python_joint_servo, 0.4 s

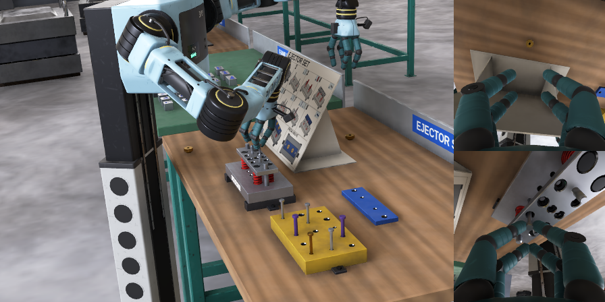R joints 55 28 -79 118 -100 94 17, 263 -14 948, -33 11 -94, -33 -94 1, 6, tips 19 -11 130, 19 12 130, -19 6 128, -19 -6 128. L joints 99 70 -96 98 -82 94 -22, 459 359 1071, -7 -5 -100, 65 -76 0, 36, tips 19 26 131, 19 -26 131, -19 -26 131, -19 26 131. Torso joints 777. Base. Camera 702 -1615 1521, -29 90 -34, 96 28 -8
right.servo_j([0.960, 0.482, -1.372, 2.061, -1.748, 1.636, 0.293])
right.gripper.move(0.006)
right.move_thumb(0.019, -0.011, 0.130)
right.move_index(0.019, 0.012, 0.130)
right.move_middle(-0.019, 0.006, 0.128)
right.move_ring(-0.019, -0.006, 0.128)
left.servo_j([1.730, 1.225, -1.683, 1.707, -1.436, 1.633, -0.379])
left.gripper.move(0.036)
left.move_thumb(0.019, 0.026, 0.131)
left.move_index(0.019, -0.026, 0.131)
left.move_middle(-0.019, -0.026, 0.131)
left.move_ring(-0.019, 0.026, 0.131)
torso.move(0.777)
base.move(0.000, 0.000, 0.000)

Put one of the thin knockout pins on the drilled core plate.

right.servo_j([0.948, 0.480, -1.387, 2.045, -1.769, 1.620, 0.278])
right.gripper.move(0.000)
right.move_thumb(0.019, -0.003, 0.127)
right.move_index(0.019, -0.003, 0.123)
right.move_middle(-0.019, -0.003, 0.124)
right.move_ring(-0.019, 0.003, 0.124)
left.gripper.move(0.035)
left.move_thumb(0.019, 0.026, 0.132)
left.move_middle(-0.019, -0.026, 0.132)
